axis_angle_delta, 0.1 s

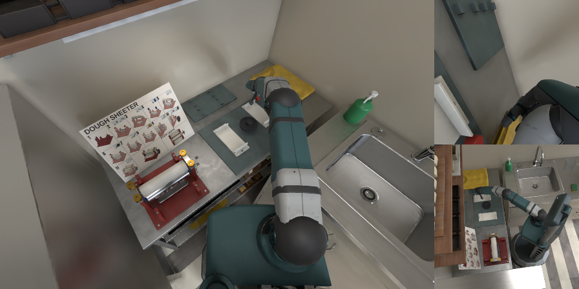R 848 -43 82, 30 -46 -84, 82 57 -2, 19, tips 15 23 125, 15 71 126, 7 43 74. Base. Camera 9 173 856, 53 1 -85, 1 -100 0

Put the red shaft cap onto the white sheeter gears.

position: 0.6 -0.9 -0.1; rotation: -0.41 -0.91 -0.01 1.9; gripper: 2.0; thumb: 0.0 0.0 0.0; index: 0.0 0.0 0.0; middle: 0.0 0.0 0.0
base: 0.0 0.0 0.0
